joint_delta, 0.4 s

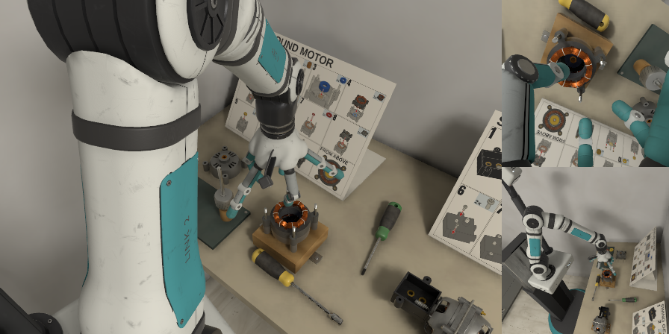R joints -34 15 122 0 43 -40, 420 243 184, 1 0 -100, 27 96 0, 67, tips 0 -41 146, 112 -36 129, 25 34 147, -24 34 147, -113 -36 129. Torso joints 688. Base. Camera 70 -178 817, 39 57 -73, 79 -61 -6

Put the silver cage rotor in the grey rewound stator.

R418489466502547580465t500518500i500500501m489484500r511485500l501500500 B500500500
